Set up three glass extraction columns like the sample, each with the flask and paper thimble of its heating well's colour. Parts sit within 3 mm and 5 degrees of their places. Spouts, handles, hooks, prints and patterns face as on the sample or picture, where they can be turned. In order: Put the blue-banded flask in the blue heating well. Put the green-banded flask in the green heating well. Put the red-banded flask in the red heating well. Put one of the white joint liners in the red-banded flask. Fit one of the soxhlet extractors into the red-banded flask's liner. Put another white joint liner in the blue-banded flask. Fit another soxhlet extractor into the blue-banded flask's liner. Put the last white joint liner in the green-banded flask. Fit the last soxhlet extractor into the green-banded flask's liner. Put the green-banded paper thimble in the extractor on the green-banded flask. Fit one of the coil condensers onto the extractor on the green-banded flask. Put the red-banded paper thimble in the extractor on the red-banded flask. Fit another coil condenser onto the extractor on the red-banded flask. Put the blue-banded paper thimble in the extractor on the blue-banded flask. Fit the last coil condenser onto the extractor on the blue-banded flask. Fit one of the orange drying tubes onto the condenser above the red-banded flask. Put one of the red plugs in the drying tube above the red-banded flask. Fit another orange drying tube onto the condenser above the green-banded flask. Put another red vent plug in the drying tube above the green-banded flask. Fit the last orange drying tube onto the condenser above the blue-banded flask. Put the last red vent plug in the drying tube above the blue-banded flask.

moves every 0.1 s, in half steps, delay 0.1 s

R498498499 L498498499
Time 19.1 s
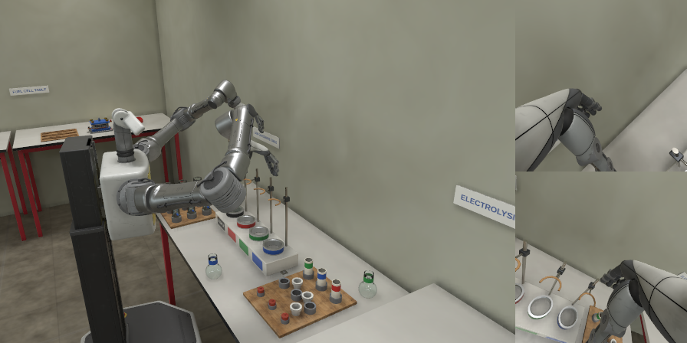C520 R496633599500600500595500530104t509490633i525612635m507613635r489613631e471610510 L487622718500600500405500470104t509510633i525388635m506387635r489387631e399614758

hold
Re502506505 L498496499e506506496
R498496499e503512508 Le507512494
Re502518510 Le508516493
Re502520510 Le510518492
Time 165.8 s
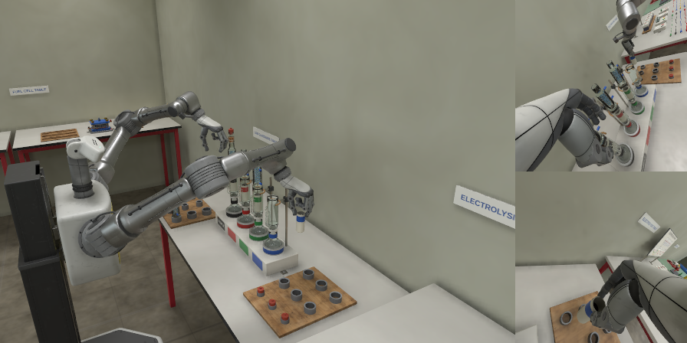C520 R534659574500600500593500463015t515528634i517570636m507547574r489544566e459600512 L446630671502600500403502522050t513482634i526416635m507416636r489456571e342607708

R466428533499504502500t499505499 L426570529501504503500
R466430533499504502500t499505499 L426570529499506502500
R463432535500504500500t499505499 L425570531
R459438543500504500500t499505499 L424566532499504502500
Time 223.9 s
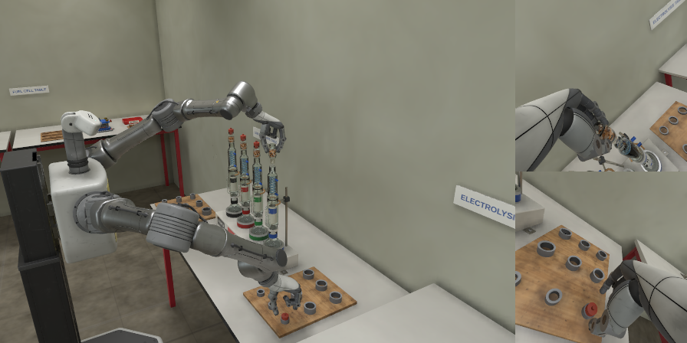C520 R516717511500600500595500531029t513519634i516582636m507547580r489544571e446611456 L510610602500600500405500469022t515470634i526432636m506432635r489453560e409582636

R496526503t502511500i500489500 L495524502t500487496
R497518501t502511500i500489500 L496524500t500487497
Rt502510500i501489500 L496524500t500487497e504508502
Rt500501500i500494500 L496524500t500487497
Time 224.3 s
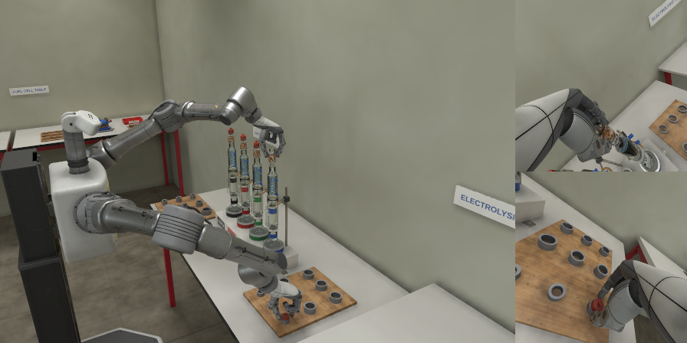C520 R516722511500600500595500530012t515531635i516570636m507547580r489544571e448612457 L510614602500600500405500469022t515470634i526431636m506432635r489453560e409584638

Rt500503499i500496499 L497520501t501485496i498508497
Rt501511496i502489496m500500498r500500498 L497516501t501483495i498509497m500506497
Rt502519494i503483494m500500496r500500497 Lt501481495i498510497m500507497
Rt502520493i503482493r500500497 L495504502t501482495
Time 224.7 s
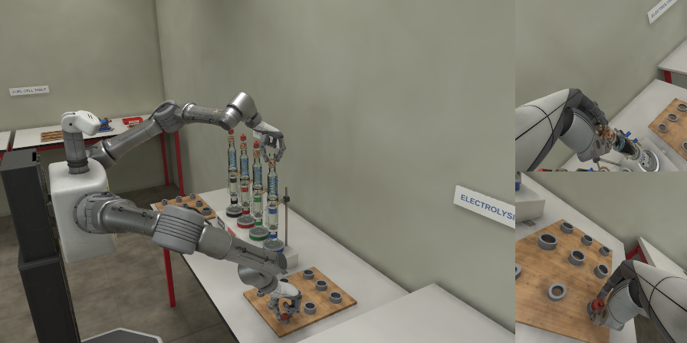C520 R516722511500600500595500530009t515531635i517567636m507547579r489544571e448613457 L510618602500600500405500469022t515470634i525432635m506432635r489453560e409584640

Rt502520494i503481493m500500497r500500497 Lt501482495
Rt502519494m500500497r500500497 L497504501t501482495
Rt502519494m500500497r500500497 Lt501482495
Rt502520494m500500497r500500497 Lt501482495
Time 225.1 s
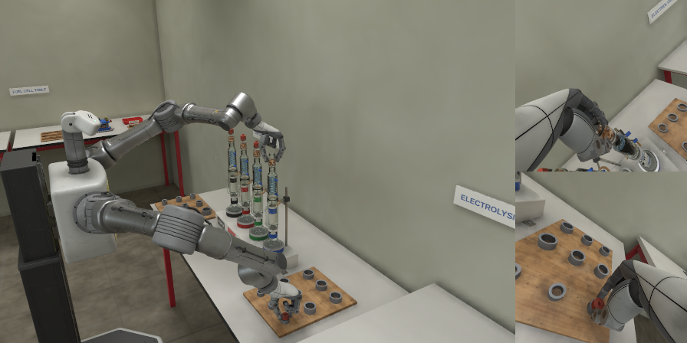C520 R516722511500600499595500530008t516533634i517566636m507547575r489544566e448613457 L510618602500600500405500469022t515470634i525431635m506432635r489453560e409584640

R497492501t502520494m500500497r500501497 Lt500491498i499505499m500504499
R497480501t502519494m500500497r500501497 L497502501t500501500i500501500m500501500
R497464501t502519494m500500497e491482496 Li500499500m500499500
R496446503t502519494m500501497r500501498e483478490 L496500500
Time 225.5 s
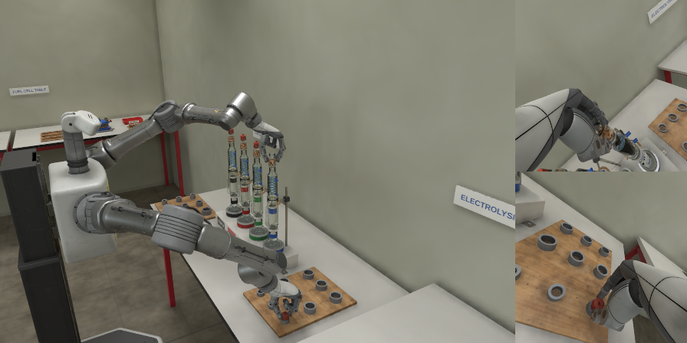C520 R516720511500600499595500530008t516533634i517566636m507547571r489545562e447612457 L510618602500600500405500469023t515471634i526431636m506432635r489453560e409585640

R496428513t502520494e479476488 L495494502t500499500i500499500m500499500
R494412526t502519494r499502499 L495484502t500501500i500499500m500499500
R492406540t502519494 L496472500t499504500i500494500m500494500r500500501
R490406553t502519494 L496460500t499509500i500490500m500490500r500502505
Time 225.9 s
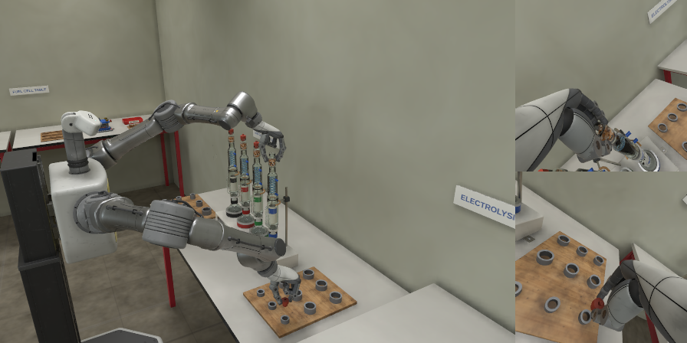C520 R516706514500600499595500530008t516533634i517566636m507548568r489546560e442606454 L510618602500600500405500469026t515473634i526429636m506430635r489453560e409584640

R491408560t502519494 L495456502t498510500i500489500m500488500r500503507
R491412565t502519494 L492456503t498510500i500489500m500488500r500502507
R489414568t502519494 L478460509t498510500i500490500m500489500r500501506
R492412567t502519494e517472528 L459466520t498510500i500490500m500489500
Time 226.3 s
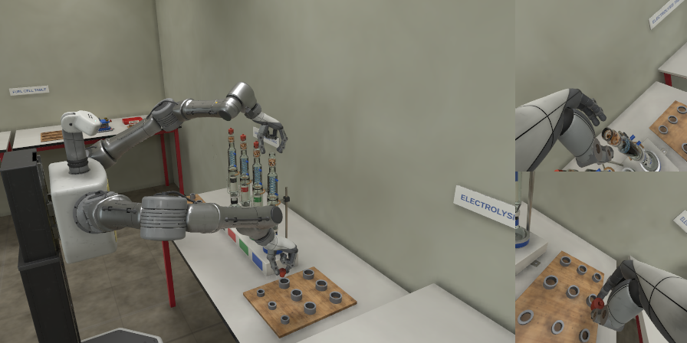C520 R514686526500600500595500530008t516533634i517566636m507548568r488547560e441602454 L510609602500600500405500469050t513483634i526417636m506417635r489456567e408582636

R492410567t502519494e519470534 L441470531t499506500i500493500
R492410567t502519494e518470536 L425476540r500500501e457468575
R490412562t502519494e517472535 L419484543
R491410560t503519494e516470536 L418490545
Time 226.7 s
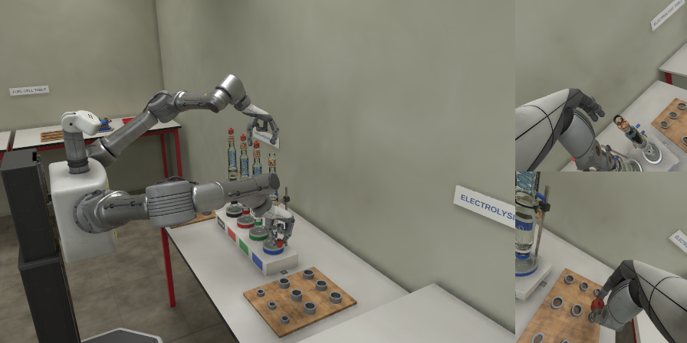C520 R513665542500600499595500530008t516533634i517566636m507548568r488547560e445594462 L496602609501600500405501469069t512492634i526407636m506406635r489457571e398573654

R492408558t503519494e517470539 L420496546
R492406554t503519494e514468540 L419502548
R491404551t503519494e510466538 L421506549499502502500
R491402551e510466543 L422510551
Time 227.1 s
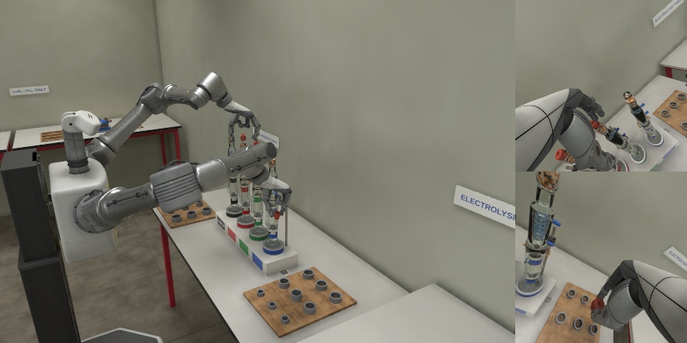C520 R512647553500600499595500530008t516533634i517566636m507548568r488547560e447589468 L482602618501600500405501469070t512492634i526407636m506406635r489457571e389571667

R490404553e511466547 L424512552
R490408557e512464554 L426516553
R492412563e513464562 L426520553
R494416568501500498500e512464568 L426522553
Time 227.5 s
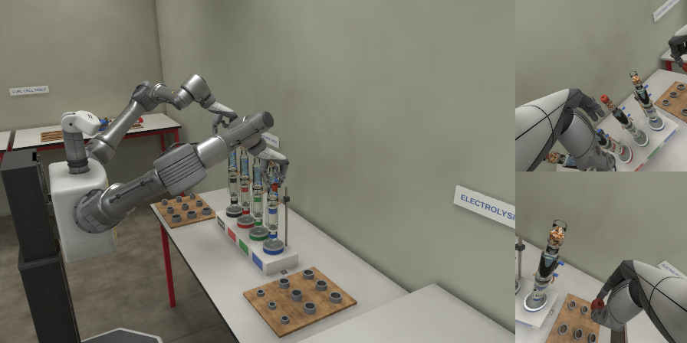C520 R510627565500600500595500531008t516533634i517566636m507548568r488547560e449581478 L465605629501600500405501470070t512492634i526407636m506406635r489457571e375571682

R495422575e512464577 L426524553
R496428582 L427526551
R498436588 L429528550
R500446591 L429530550
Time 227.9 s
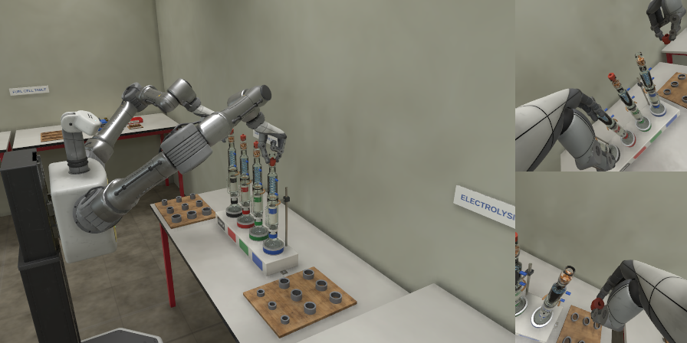C520 R510609581500600500595500531008t516533634i517566636m507548568r488547560e451573494 L450610640501600500405501470070t512492634i526407636m506406635r489457571e361574694

R502462583 L436530545
R500480569 L447524537
R499500544 L461518526
R499514520 L473510514
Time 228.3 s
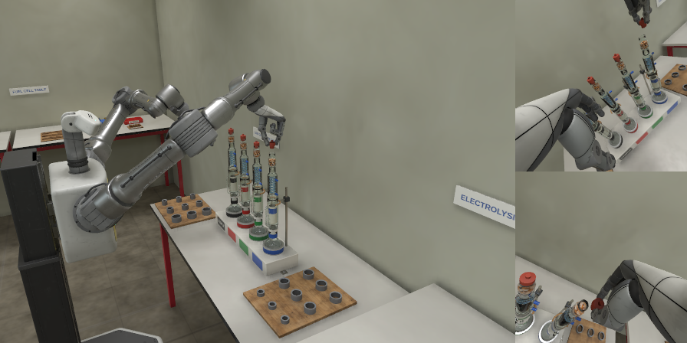C520 R510601599500600499595500531008t516533634i517566636m507548568r488547560e453569513 L437617650501600500405501470070t512492634i526407636m506406635r489457571e347579703

R501514503 L486504506
R499508497
hold
L499500497500498500500
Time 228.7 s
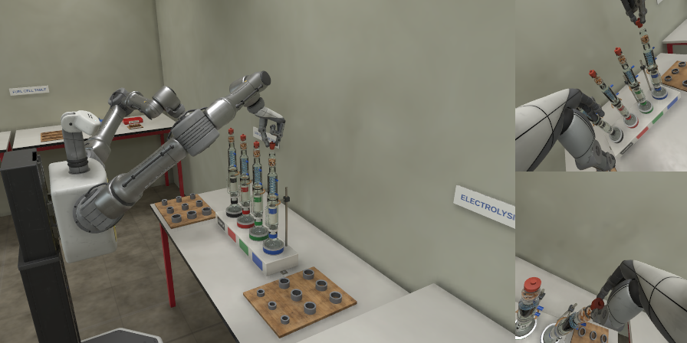C520 R510604602500600500595500530008t516533634i517566636m507548568r488547560e453570515 L433618652500600500405500470070t512492634i526407636m506406635r489457571e342581705

hold
hold
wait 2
R498498495 L500498496
hold
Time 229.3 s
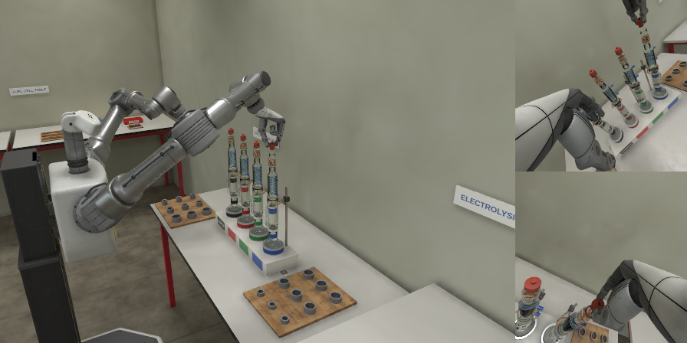C520 R510604602500600500595500531008t516533634i517566636m507548568r488547560e453570515 L433619652500600500405500469070t512492634i526407636m506406635r489457571e343581705

hold
L496498498
hold
hold
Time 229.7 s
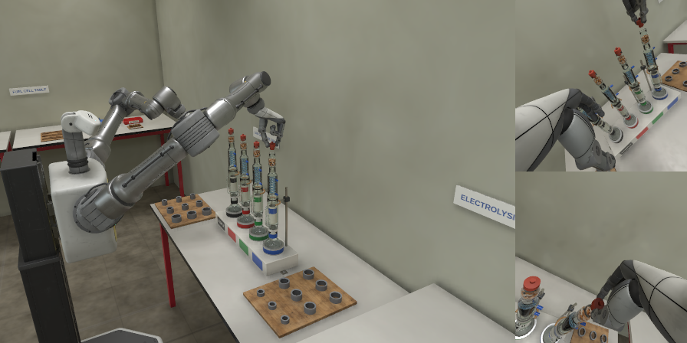C520 R510604602500600500595500531008t516533634i517566636m507548568r488547560e453570514 L433619652500600500405500469070t512492634i526407636m506406635r489457571e343581705

R499504497499500502500
R499512497
R498518499499500502500
R496520498
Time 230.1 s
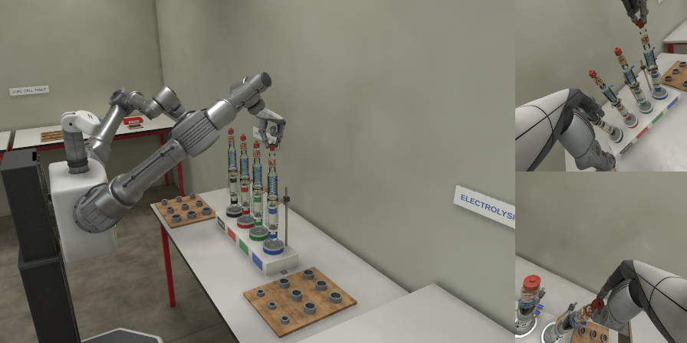C520 R510605602500600499595501531008t516533634i517566636m507548568r488547560e454570514 L433619652500600500405500469070t512492634i526407636m506406635r489457571e343581705

R496520498e503504499 L498498499
R499520497e503504499
R499518497
R499518497
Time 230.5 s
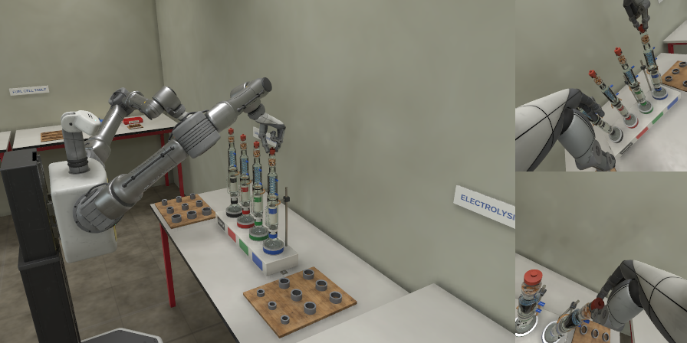C520 R510609602499600499595501531008t516533634i517566636m507548568r488547560e454571513 L433618652500600500405500469070t512492634i526407636m506406635r489457571e343581705

hold
R500510500
hold
hold
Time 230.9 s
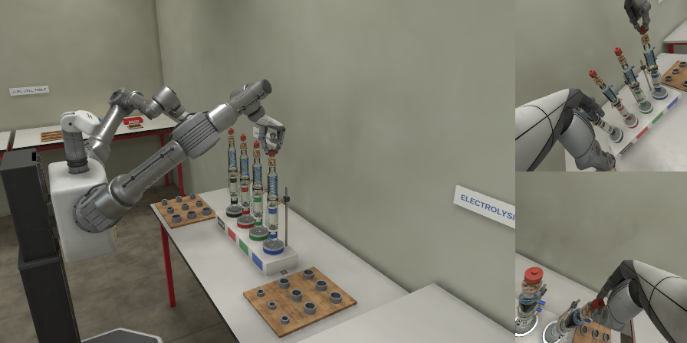C520 R510611602499600500595501531008t516533634i517566635m507548568r488547560e454571513 L433618652500600500405500469070t512492634i526407636m506406635r489457571e343581705

hold
R499506497t502511498i501489497
R499504497t500501500i500499500
R501502498t500499500i500501500
R501498498
R499486497i500501500
R496472498t500500499
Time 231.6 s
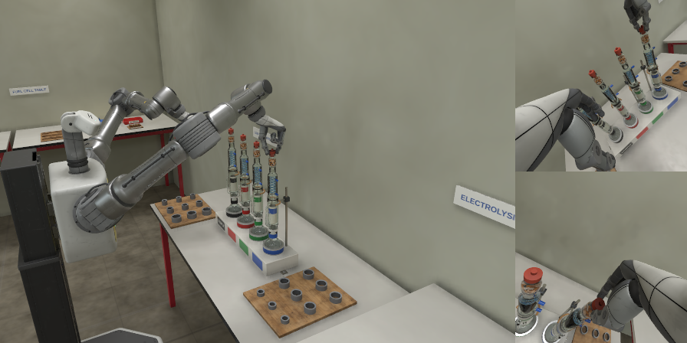C520 R511611602499600499595501531011t515530634i517568636m507548568r488547560e455571513 L433619652500600500405500469070t512492634i526407636m506406635r489457571e343581705

R494460495t499496500i500504500
R491458487t499492500i500509500m500499505r500498505
R486472464t498490500i499511499m500499504r501497507
R479492439t498490500i499511500m500500506r501497507
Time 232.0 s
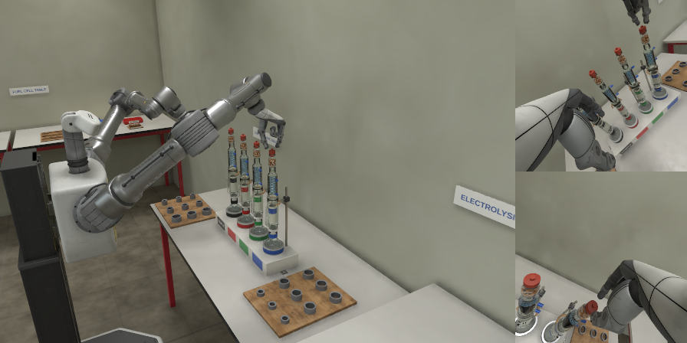C520 R510604600499600499595501531017t515527634i517573636m507548569r488546561e453570513 L433618652500600500405500469070t512492634i526407636m506406635r489457571e343581705

R467508416t498490500i499511500m500500507r500499505
R457516404t498489500i500511500r500500504
R452516401t498490500i500510500m499500504e473512400
R448516401500500500500t499494500e467516402
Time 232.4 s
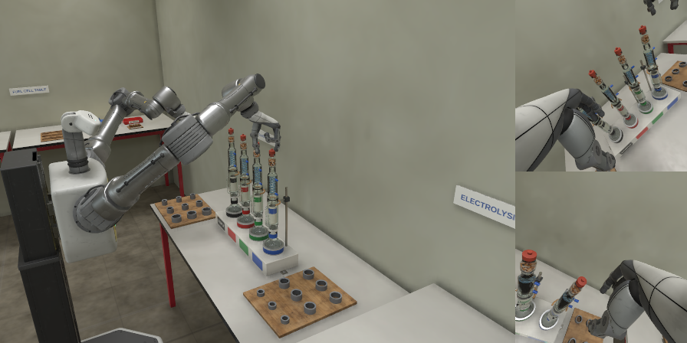C520 R504605584500600500595500530037t512514634i516587636m507547578r489544570e450571496 L433618652500600500405500469070t512492634i526407636m506406635r489457571e343581705

R447514403t500498500m500500502e466524404
R451514403e466530408
R457514410e466532419
R460512423499500502500
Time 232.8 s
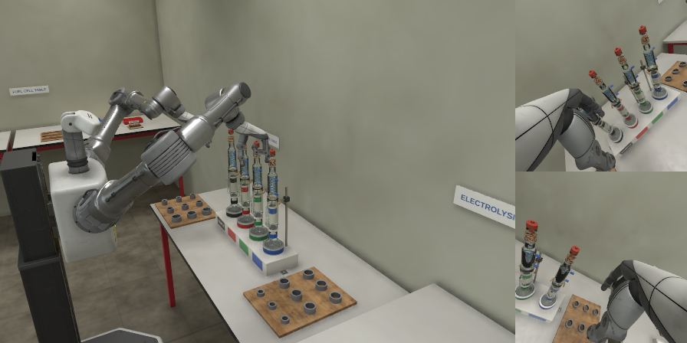C520 R493608563501600500595499531046t512508634i516593636m507547580r489544571e442575473 L433618652500600500405500469070t512492634i526407636m506406635r489457571e343581705

R471508446
R480504468
R489500486
hold
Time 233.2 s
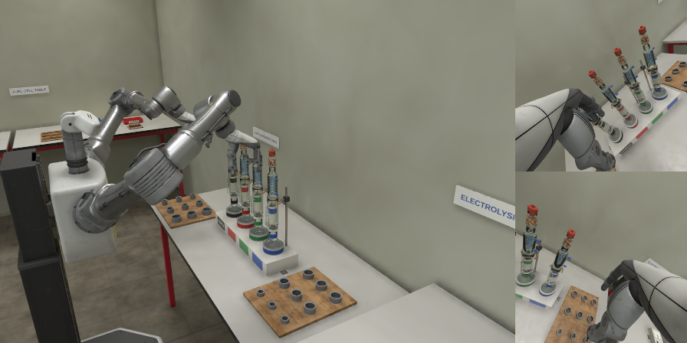C520 R487611550501600500595499531046t512508634i516593636m507547581r489544571e436581462 L433618651500600500405500469070t512492634i526407636m506406635r489457571e343581705

hold
hold
hold
hold
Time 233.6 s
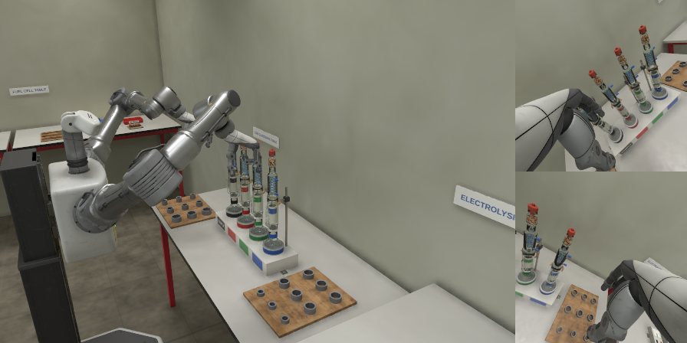C520 R486611550500600500595500531046t512508634i516593636m507547581r489544571e436581461 L433619652500600500405500469070t512492634i526407636m506406635r489457571e343581705

R497498501
hold
hold
R497498501
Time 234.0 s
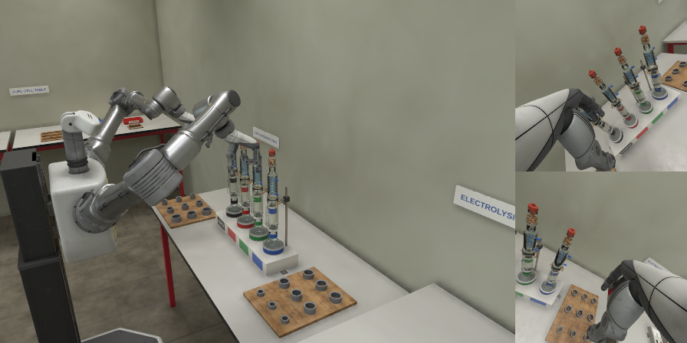C520 R486611550500600500595500531046t512508634i516593636m507547581r489544571e436581461 L433618652500600500405500469070t512492634i526407636m506406635r489457571e343581705

hold
hold
hold
hold
